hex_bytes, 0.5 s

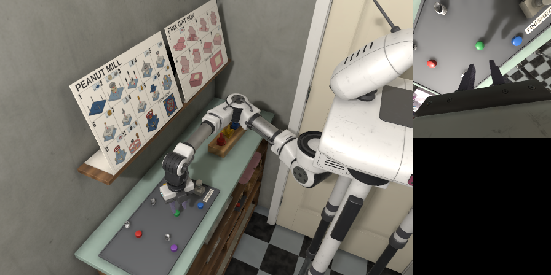R -92 928 717, 1 100 1, 88 -1 48, 32. Base. Camera 1015, 1 64 77, 100 -1 0

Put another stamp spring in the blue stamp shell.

59D4C492A7F87F879AB50800800800
